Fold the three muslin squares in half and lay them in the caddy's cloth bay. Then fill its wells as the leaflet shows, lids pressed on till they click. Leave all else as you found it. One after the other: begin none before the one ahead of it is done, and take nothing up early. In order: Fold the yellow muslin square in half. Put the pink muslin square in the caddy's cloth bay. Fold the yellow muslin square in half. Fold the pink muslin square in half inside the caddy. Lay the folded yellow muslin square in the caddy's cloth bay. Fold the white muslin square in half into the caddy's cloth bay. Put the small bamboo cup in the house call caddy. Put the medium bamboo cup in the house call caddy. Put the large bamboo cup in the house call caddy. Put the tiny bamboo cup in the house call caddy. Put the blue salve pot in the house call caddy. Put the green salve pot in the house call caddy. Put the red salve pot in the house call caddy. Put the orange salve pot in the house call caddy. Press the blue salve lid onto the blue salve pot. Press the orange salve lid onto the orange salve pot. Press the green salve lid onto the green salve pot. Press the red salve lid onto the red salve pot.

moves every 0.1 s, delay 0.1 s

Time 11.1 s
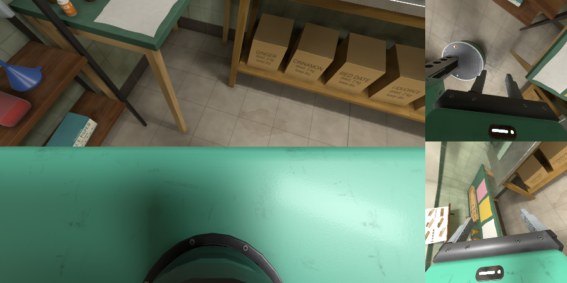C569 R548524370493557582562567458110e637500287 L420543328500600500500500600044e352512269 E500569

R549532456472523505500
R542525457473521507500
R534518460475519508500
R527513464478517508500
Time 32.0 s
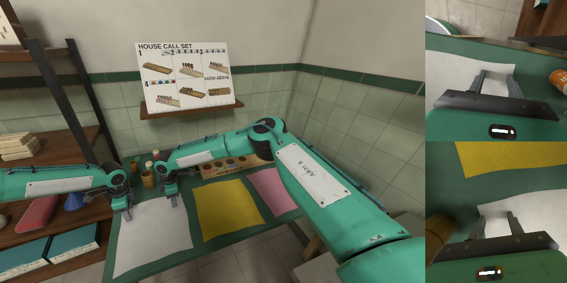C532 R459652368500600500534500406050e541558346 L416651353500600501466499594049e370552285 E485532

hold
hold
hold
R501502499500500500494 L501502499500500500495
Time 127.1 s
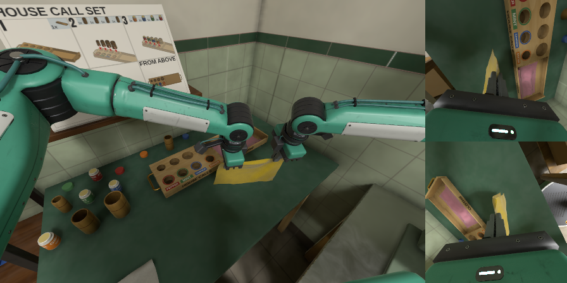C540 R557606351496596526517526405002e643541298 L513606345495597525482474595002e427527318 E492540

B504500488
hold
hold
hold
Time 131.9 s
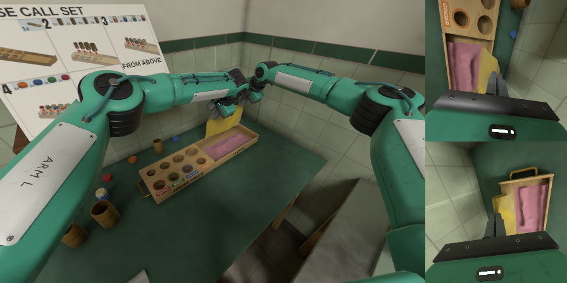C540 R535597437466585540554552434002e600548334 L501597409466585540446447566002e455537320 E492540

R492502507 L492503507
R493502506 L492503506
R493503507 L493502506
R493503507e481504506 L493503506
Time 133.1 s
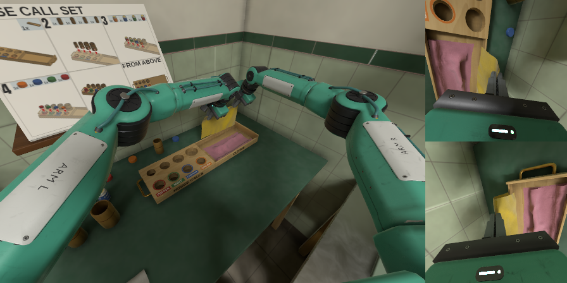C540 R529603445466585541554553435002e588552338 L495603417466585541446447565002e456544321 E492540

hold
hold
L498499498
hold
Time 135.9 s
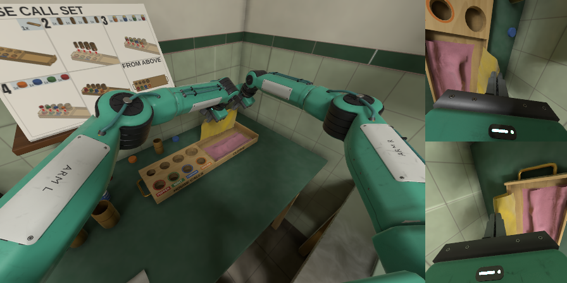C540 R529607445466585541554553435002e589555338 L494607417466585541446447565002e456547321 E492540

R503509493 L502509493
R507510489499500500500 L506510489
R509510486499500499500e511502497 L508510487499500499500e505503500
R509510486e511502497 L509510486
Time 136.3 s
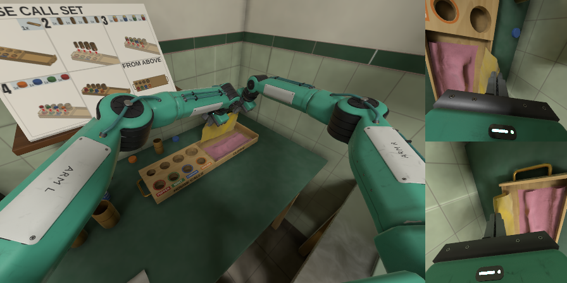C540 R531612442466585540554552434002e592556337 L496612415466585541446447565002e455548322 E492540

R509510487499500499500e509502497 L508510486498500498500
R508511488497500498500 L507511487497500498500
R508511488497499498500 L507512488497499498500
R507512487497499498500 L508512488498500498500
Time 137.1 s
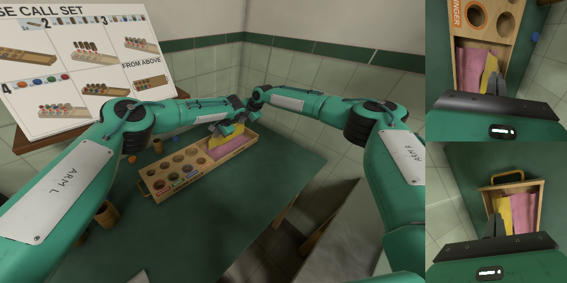C540 R538622433471589535557545432002e601557334 L504622406471589535443455569002e455551322 E492540

R507512489496500497500 L506512489497500497500
R507512489497500497500 L507512489496500497500
R507511489497500497500 L507511489496500496500
R506511489496500497500 L507511489496500496500
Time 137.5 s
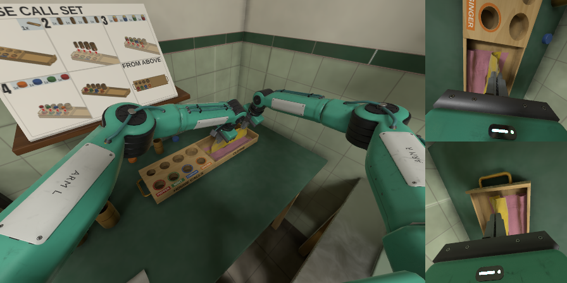C540 R542628429475592530559539429002e603558334 L507628402475592530441461571002e455554322 E492540

R505510491496500497500 L505510491497500497500
R504509493497500497500e494502502 L503509493497500498500
R503508494497500497500 L503508494497500497500
R503507494497500497500 L503508494497500497500
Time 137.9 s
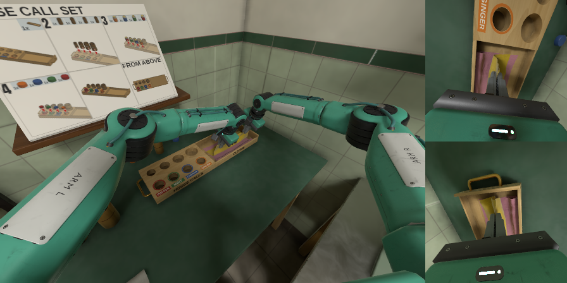C540 R544633426479594525560533427002e603559333 L509633399479594525440467573002e455557323 E492540

R503508494497500497500 L503508494497500497500
R503508494497500497500 L503508494497500498500
L501504496
R500500498
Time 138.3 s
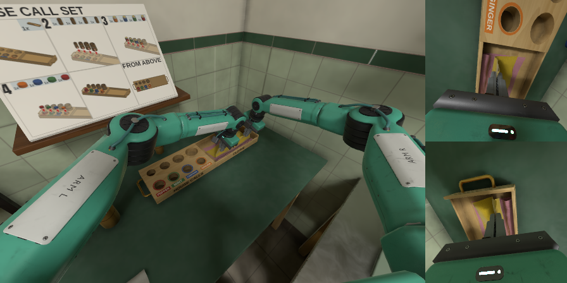C540 R545636424482596521562528426002e601560334 L511636397482596521439472574002e455560323 E492540

L499499498
Le504500499
hold
L499498499
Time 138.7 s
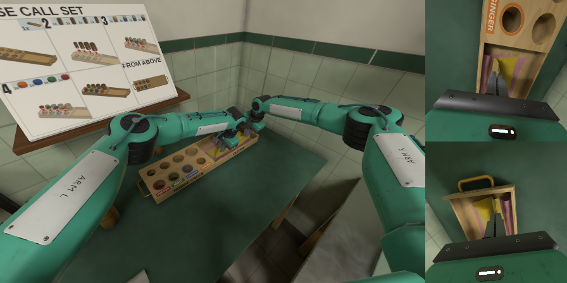C540 R545636424482596521562527426002e601560334 L511637397482596521439472574002e455560323 E492540

hold
hold
R496493503502500501500 L496494503502500501500
R493487507503500502500 L492489507503500502500
R491483509504500503500 L490486509504500502500
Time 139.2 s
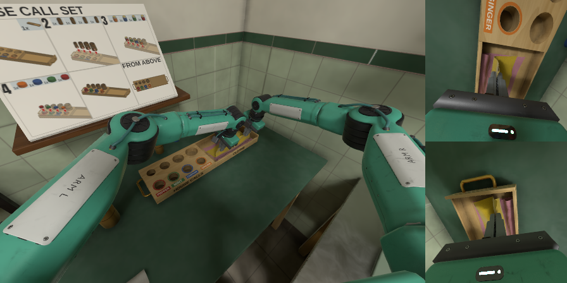C540 R545635426481596523561529427002e601560334 L510635398481595523439470574002e455559322 E492540

R490484509504500503500 L490487509504500503500
R490484509504500503500 L491487509504500503500
R491484508504500503500 L491487509504500503500
R491484509504500503500e492496502 L490486509504500503500
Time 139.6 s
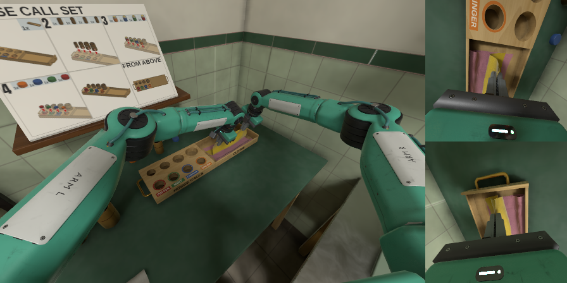C540 R541629430477593528560536428002e600559335 L507630403477593528440464572002e455556322 E492540

R491484509504500503500 L491487508504500503500
R490483509504500503500 L491487508504500503500
R491484508504500503500 L491486509504500503500
R491485508504500503500 L491486509504500503500e507497500
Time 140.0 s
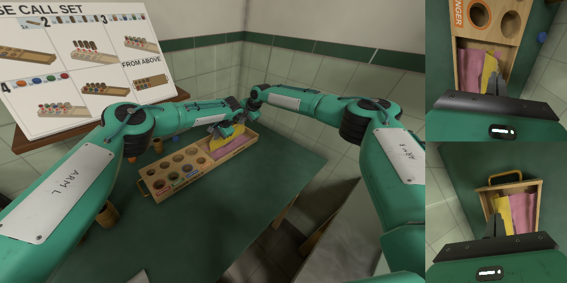C540 R537622434473591533558542430002e598556335 L503624407473590533442457570002e455554322 E492540

R491484509504500503500 L491487508504500503500e507496500
R491485509504500503500 L491488508503500502500
R492488507503500502500 L491489508503500502500
R492489507503500502500 L491489508503500502500
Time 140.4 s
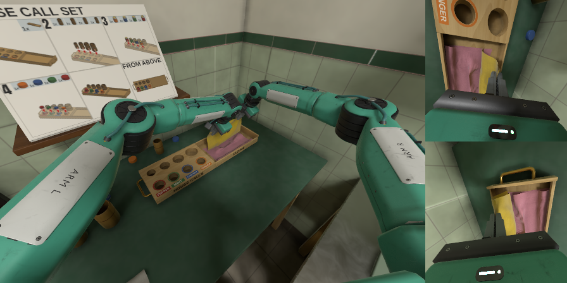C540 R534617438469588537556548433002e596556336 L499620411470588537444452568002e456551322 E492540

R492488507503500502500 L491490507503500502500
R492488507503500502500 L491489507503500502500
R492489507502500502500 L492490507502500502500
R493493506 L493494506
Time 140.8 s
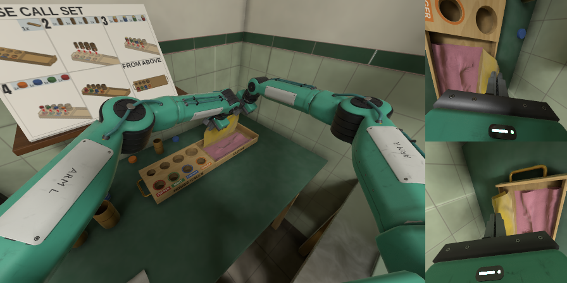C540 R531613442467585540554552434002e593556337 L496616415467585540446448566002e455550322 E492540

R494498504501500500500 L494499504
R495501503501500500500 L495501504501500500500
R495500503 L495501503
R497499501
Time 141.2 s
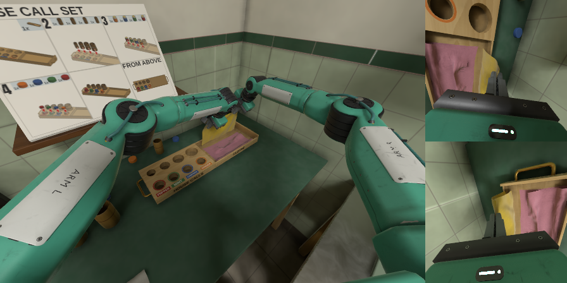C540 R529612444466585541554553435002e590557338 L494616417466585541446447565002e456551322 E492540

hold
hold
hold
hold
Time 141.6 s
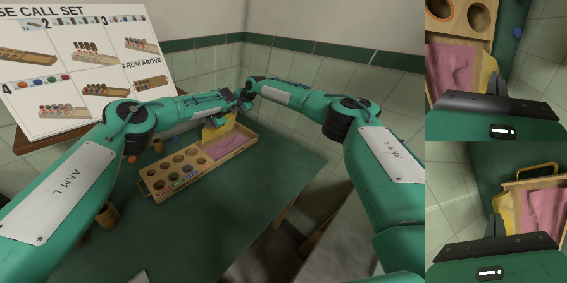C540 R528612445466585541554553435002e589557338 L494616418466585541446447565002e456552322 E492540

hold
L499498498
hold
hold
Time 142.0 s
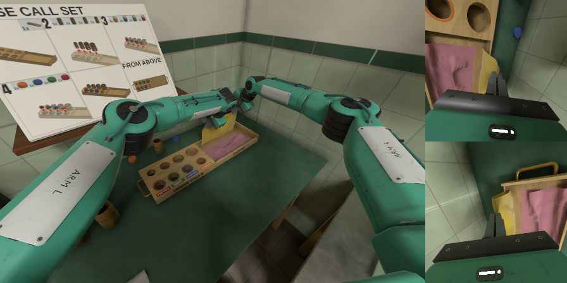C540 R529612445466585541554553435002e589557338 L494616418466585541446447565002e456552322 E492540

hold
hold
hold
hold
R501492497 L501492495
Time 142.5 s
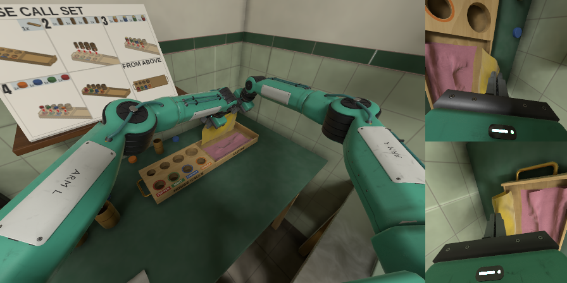C540 R529612445466585541554553435002e589557338 L494616418466585541446447565002e456552322 E492540

R503485495 L502485493
R504481493 L503481492
R503483491 L504483492
R505486490499500500500 L505486490499499500500e504493497
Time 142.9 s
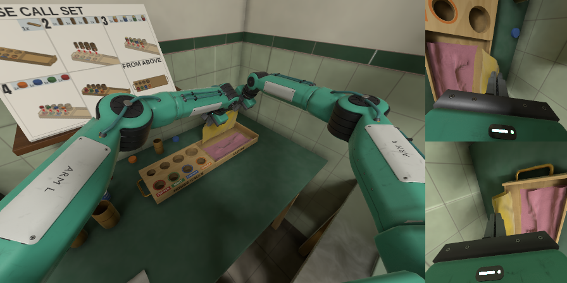C540 R530607443466585541554553435002e591555338 L495610416466585541446447565002e455548322 E492540

R507489487499500499500 L506490487e503492497
R507491485499500499500e510493497 L508491485499500499500
R508491484499500499500e511492496 L508491484499500498500
R507490485499499499500 L507491484498500498500
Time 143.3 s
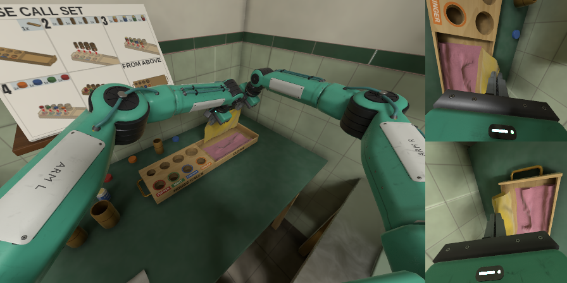C540 R533603438467586540554552434002e597551335 L498606411467585540445448566002e454543321 E492540

R508492485498499499500 L507492484
R508494482498500499500 L508494483499500499500
R510496480499500499500 L509497480499500499500
R510499478499500498500 L509498478498500499500
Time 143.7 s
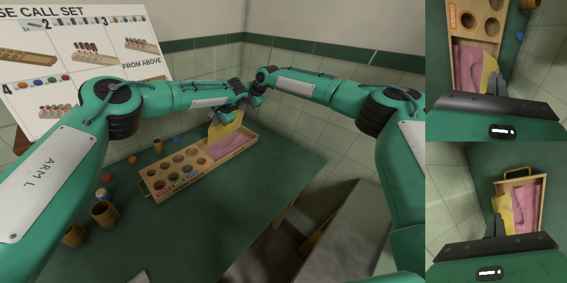C540 R537601432468587538555550433002e604548332 L502604404468587538444450567002e453540321 E492540

R510499478498500498500 L509499477498500499500
R509499478e514496492 L509499478498500499500
R509498478498500499500e514495491 L509499478498500499500e501495498
R509498478498500499500e514495490 L509499478498500498500
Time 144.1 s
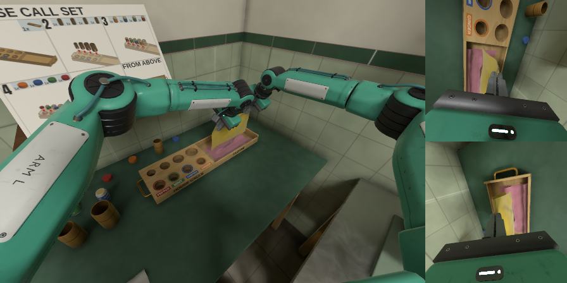C540 R541601423470588536556547432002e612546328 L507604396470588536444453568002e451537320 E492540

R510498478e514498491 L509499478
R510499478498500499500 L509499478498500499500
R510499478498500498500 L510499478498500499500
R510499478 L510499478
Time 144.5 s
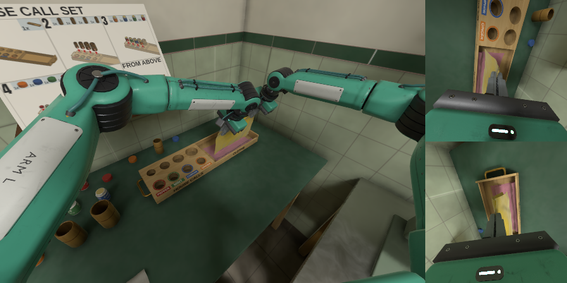C540 R546600415471590534557544431002e619544323 L511604387471590534443456569002e450534320 E492540

R509500479498499499500 L509500479499500498500
R508503483498499498500 L508502483498499498500
R506506488498500498500 L506506488498499498500
R505509491498500498500 L505509490498500499500
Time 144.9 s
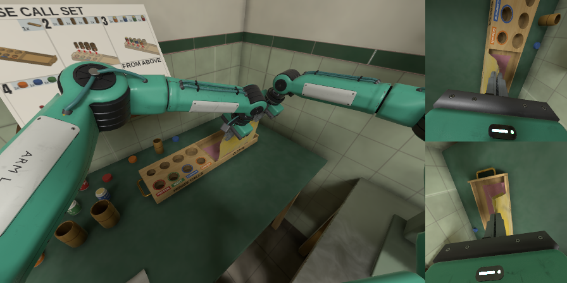C540 R550601408473591532559542430002e625544319 L515605380473591532441458570002e449533320 E492540

R506509491498500499500 L505510491498500498500e504505501
R506509490498500498500 L506509490498500498500
R506508490 L506508490498500498500
R503509493499500499500 L504509493
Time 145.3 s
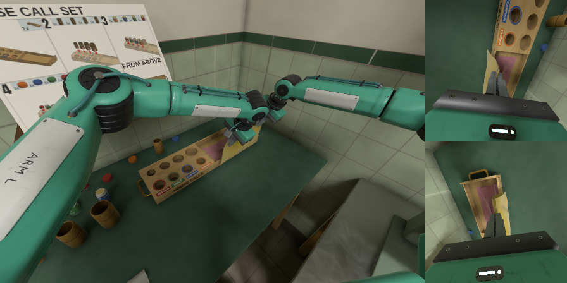C540 R553606404475592529559538429002e627545317 L518609376476592529441462571002e450534320 E492540

R501509496499500499500e498501502 L501510497499500499500
R500509498499500499500 L500510498
R500509498499500499500 L499509498499500499500
R500509498499500499500 L500509497
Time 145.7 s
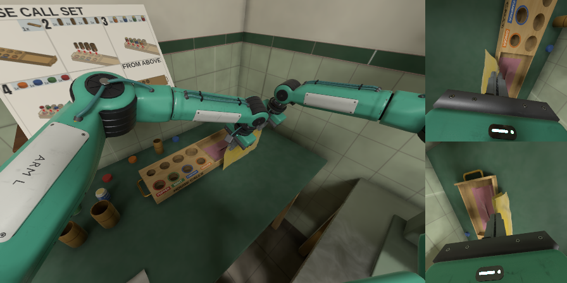C540 R554610403477593528560536428002e627546317 L519614375477593528440464571002e451537321 E492540

R500509498499500499500 L500509497499500499500
R500509498 L501509497
R501509497499500499500 L500509497499500499500
R502509495 L502509495
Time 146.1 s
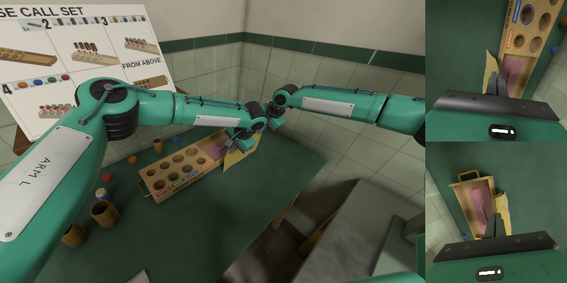C540 R554615403477594527560535428002e627547318 L520618375478594527440465572002e451540321 E492540

R504509493 L504509493
R505508491 L505509492
R506508491 L506509491
R507510490 L506510490
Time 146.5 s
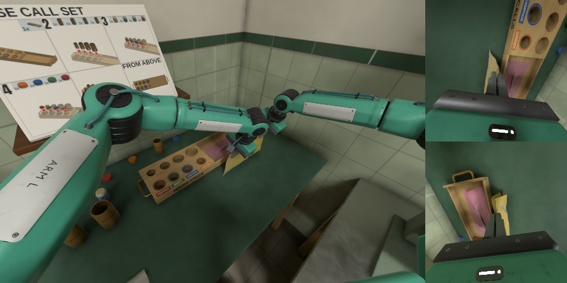C540 R556619400478594526560534428002e628549317 L521622373478594526440466572002e452543322 E492540

R507512489499500499500 L506511489499500499500e507506500
R508512488 L507511489
R508511488499500499500e504501496 L507511489499500499500
R508511488499500499500 L508511488499500499500
